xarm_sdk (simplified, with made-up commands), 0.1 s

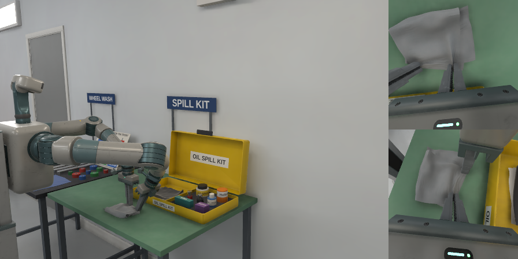R 492 -254 20, -9 51 -86, 100 8 -6, 5. L 511 -152 16, 0 -1 -100, 0 100 -1, 5. Base. Camera -503 -1559 697, 73 66 -16, 67 -74 -1
right.set_servo_cartesian([491.8, -253.5, 20.1, -176.2, -30.8, 92.5])
right.set_gripper_position(35)
left.set_servo_cartesian([510.5, -151.6, 15.8, -179.6, 0.1, -180.0])
left.set_gripper_position(35)
base.move(0.0, 0.0, 0.0)

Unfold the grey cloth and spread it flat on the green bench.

right.set_servo_cartesian([490.3, -254.8, 28.0, -176.6, -29.5, 92.2])
right.set_gripper_position(44)
left.set_servo_cartesian([508.1, -150.2, 25.7, -178.3, 0.0, -179.8])
left.set_gripper_position(45)
